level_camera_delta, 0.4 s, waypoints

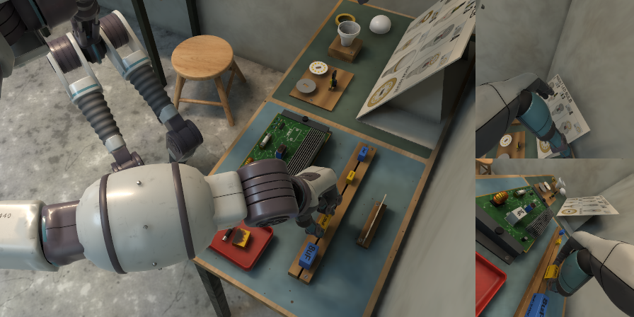R 124 722 344, 31 93 -22, 55 2 84, 16, tips 21 32 153, 23 83 155, 9 54 81. L 224 414 676, 64 65 -40, -53 0 -85, 119, tips 21 13 152, 30 -130 154, 6 -130 154. Base. Camera 784, -5 82 57, 100 6 0

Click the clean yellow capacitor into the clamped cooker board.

R490450560500502499485t501515497i502486497m500501498 L500500500 B501500500
